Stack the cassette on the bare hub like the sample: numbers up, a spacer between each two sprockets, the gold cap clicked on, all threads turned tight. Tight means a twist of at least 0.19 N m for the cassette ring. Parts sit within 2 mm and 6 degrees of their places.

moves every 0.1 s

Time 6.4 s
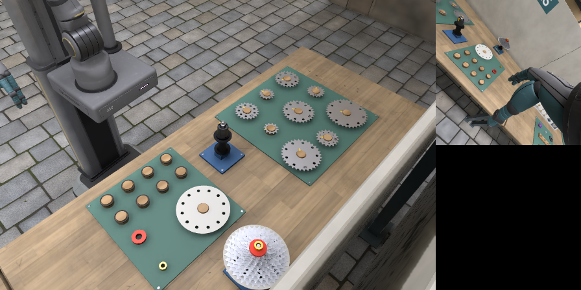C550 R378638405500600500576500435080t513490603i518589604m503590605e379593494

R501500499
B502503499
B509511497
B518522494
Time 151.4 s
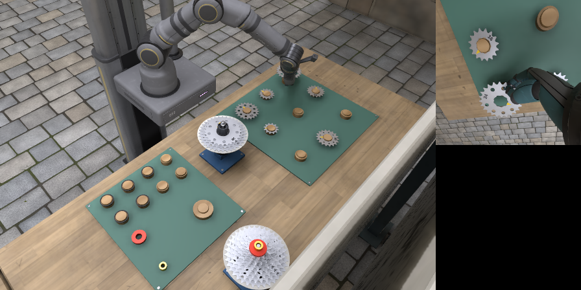C550 R576708515525538589489593464000t516554594i517559605m504561606e496625488

R499491498503500499500
hold
hold
hold
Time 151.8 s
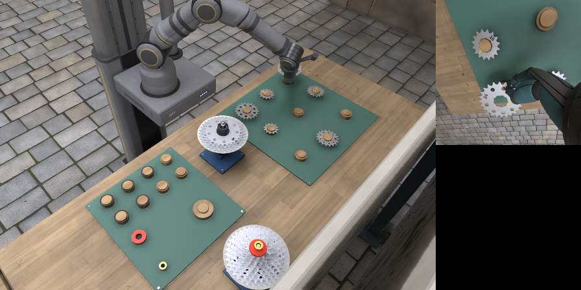C550 R576705515526534590491594467000t516554594i517559605m504561606e496624488

R498492498
R496485495500501500500
R490477487500503500500
R482474477500505500500
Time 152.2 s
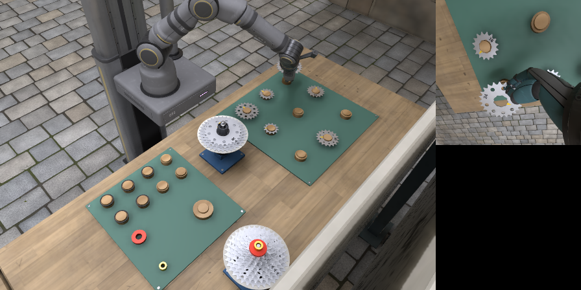C550 R574700513527535590490594467000t516554594i517559605m504561606e493622488

R473471466500509501500
R465471458500512501500
R461472452499515501500
R458474449499516501500
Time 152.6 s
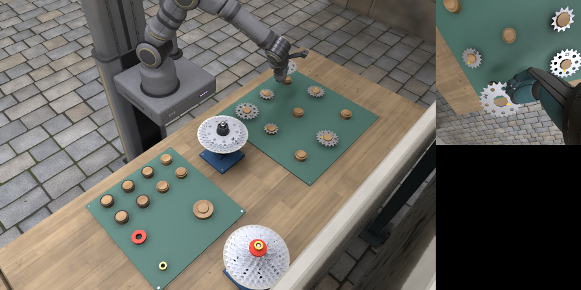C550 R563691499539535585485594468000t516554594i517559605m504561606e482614487

R457476448499516501500
R457478447500516502500
R457480447500516502500
R456481447500516502500
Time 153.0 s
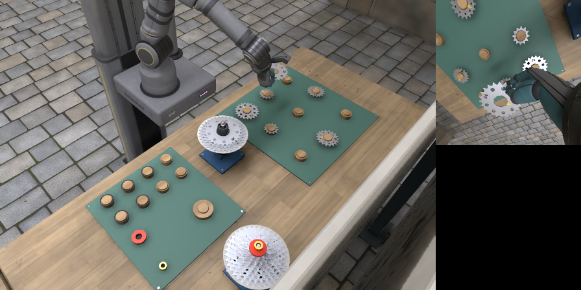C550 R550684482554537576478593471000t516554594i517559605m504561606e468607489

R456482447499516502500
R456483447499516502500
R456484447500516501500
R457485447500516501500
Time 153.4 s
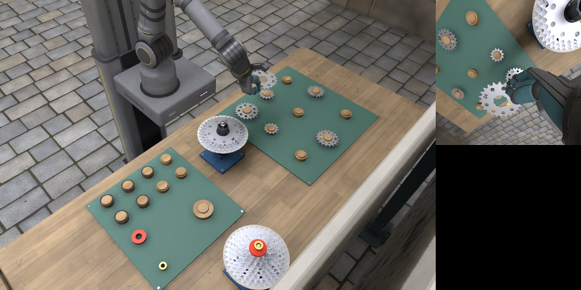C550 R536679465566538565471593475000t516554594i517559605m504561606e458605491

R456486447500516501500
R456487447500517502500
R456489447500517502500
R456490447500517502500
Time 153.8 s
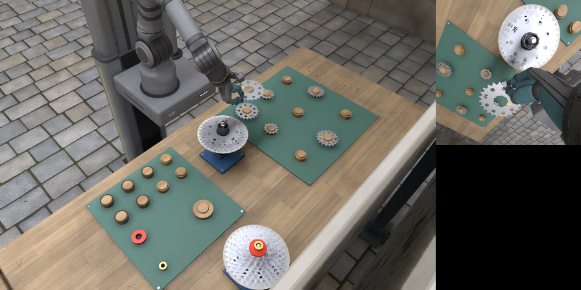C550 R522675447577539551466592481000t516554594i517559605m504561606e453604492

R456492447500517502500
R457494447500516502500
R459498449500515501500
R463503453500513501500
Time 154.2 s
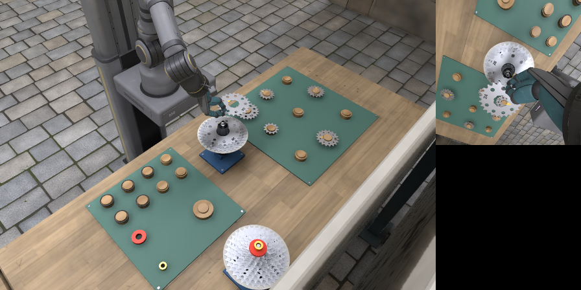C550 R508673430584540536461591488000t516554594i517559605m504561606e453604489

R471509463500509501500
R479514473500506501500
R488517484
R495517492
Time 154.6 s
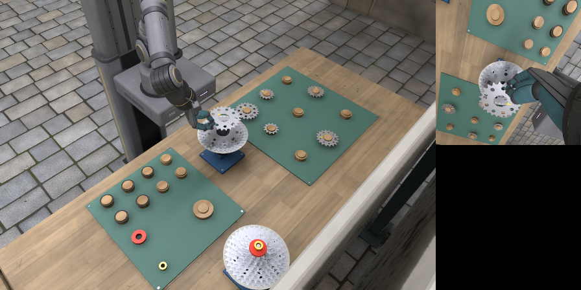C550 R501678421586541531460591491000t516554594i517559605m504561606e456606484

R498517497
R499515499
R500511500
hold
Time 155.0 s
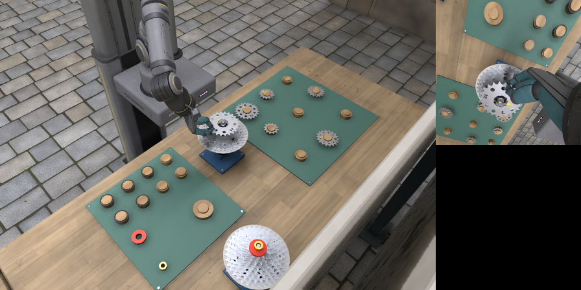C550 R501682421586541530460591491000t516554594i517559605m504561606e457606482

hold
hold
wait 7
R501499499497500504500
R502498500495500507500
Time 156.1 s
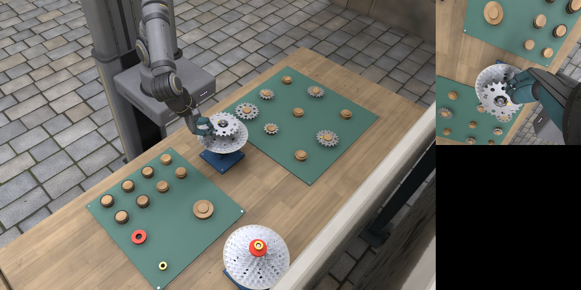C550 R501683421586542530459591490000t516554594i517559605m504561606e457606482

R503498501494500509500
R503499501495500508500
R502500500
R500501499
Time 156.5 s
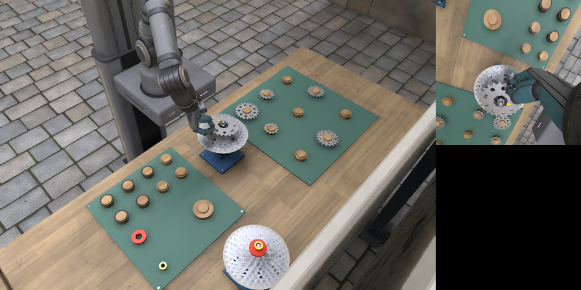C550 R502682421582551528452586485000t516554594i517559605m504561606e456606484

hold
R498501498501500498500
R497502498503500496500
R497504498505500494500
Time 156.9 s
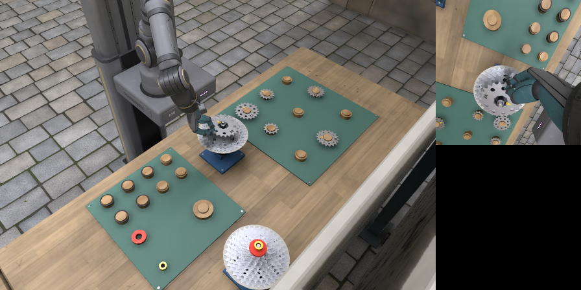C550 R501683421582550528452587485000t516554594i517559605m504561606e456606484

R498505498505500493500
R498505498505500492500
hold
hold
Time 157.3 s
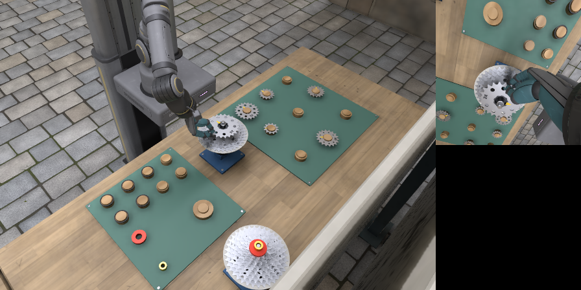C550 R501684420586542530459591490000t516553594i517559605m504561606e457607481

R500500499501500499500
hold
hold
hold
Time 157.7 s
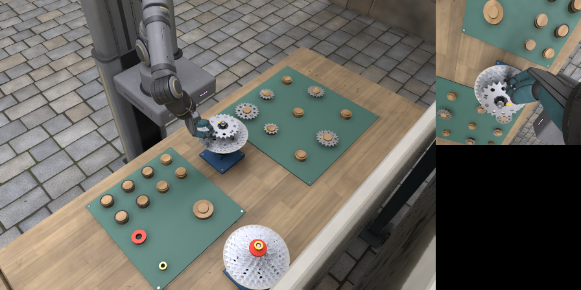C550 R501684420586541531460591491000t516553594i517559605m504561606e458607480

hold
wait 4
R500501500499500502500
R501502500497501504500
R501502501494501507500
